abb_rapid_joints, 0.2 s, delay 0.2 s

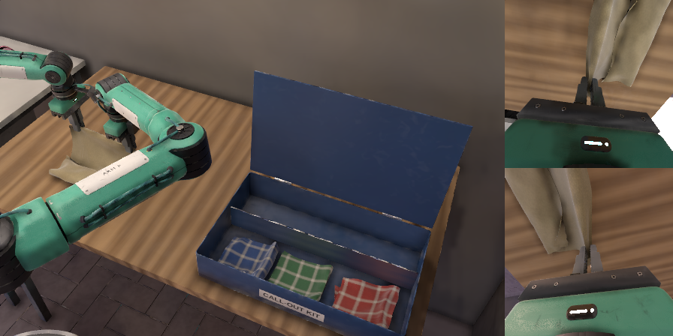R joints 92 27 -99 93 -92 81 -24, 625 -91 102, 7 -1 -100, 100 1 7, 8. L joints 92 28 -96 93 88 -83 -25, 627 98 113, 6 0 -100, -100 -1 -6, 8. Torso joints 592. Base. Camera -191 -867 1041, 65 31 -69, 43 -90 1
T_ROB_R: MoveAbsJ [92.5,27.1,-98.8,92.8,-92.0,80.9,-24.4], vmax, fine, tool0;
T_ROB_R: g_MoveTo 7.7;
T_ROB_L: MoveAbsJ [91.7,28.3,-96.0,92.8,88.0,-83.0,-25.0], vmax, fine, tool0;
T_ROB_L: g_MoveTo 7.7;
Set_torso [592.4];
Set_base [0.0,0.0,0.0];

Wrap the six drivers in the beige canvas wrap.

T_ROB_R: MoveAbsJ [94.0,30.0,-99.1,102.9,-96.6,80.0,-16.7], vmax, fine, tool0;
T_ROB_R: g_MoveTo 6.0;
T_ROB_L: MoveAbsJ [93.0,31.8,-95.9,103.9,83.9,-82.8,-16.9], vmax, fine, tool0;
T_ROB_L: g_MoveTo 6.3;
Set_base [-0.1,0.0,0.0];
